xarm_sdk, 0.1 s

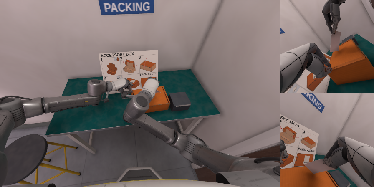R 574 -88 203, 57 -21 -79, 64 -50 59, 0, tips 17 44 134, 18 55 135, 7 49 67, -11 47 60. L 625 36 112, 22 -45 -86, -36 78 -50, 0, tips 17 -38 133, 19 -53 135, 7 -47 80, -11 -43 71. Base. Head -3 50. Camera 132 -2 674, 64 -3 -77, -5 -100 0
right.set_servo_cartesian([573.5, -88.4, 202.8, 143.5, -8.8, 58.5])
right.set_gripper_position(0)
right.move_thumb(17.4, 43.7, 134.0)
right.move_index(18.0, 54.8, 135.2)
right.move_middle(7.0, 48.6, 67.1)
right.move_ring(-10.9, 46.9, 60.3)
left.set_servo_cartesian([625.0, 36.0, 111.5, -149.8, 0.3, -155.0])
left.set_gripper_position(0)
left.move_thumb(16.5, -37.7, 132.9)
left.move_index(18.9, -53.2, 135.0)
left.move_middle(6.9, -46.6, 79.6)
left.move_ring(-11.2, -43.2, 71.5)
base.move(0.0, 0.0, 0.0)
head.move(-2.9, 50.0)

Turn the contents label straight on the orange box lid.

right.set_servo_cartesian([573.4, -87.3, 208.8, 138.3, -4.0, 62.0])
right.move_thumb(19.4, 57.7, 128.0)
right.move_index(20.6, 39.9, 129.2)
right.move_middle(6.9, 48.3, 67.5)
right.move_ring(-10.9, 46.9, 60.5)
left.move_thumb(16.4, -37.6, 133.0)
left.move_index(18.4, -57.7, 135.8)
left.move_middle(6.9, -46.6, 80.0)
left.move_ring(-11.2, -43.2, 71.9)
head.move(-3.1, 50.0)
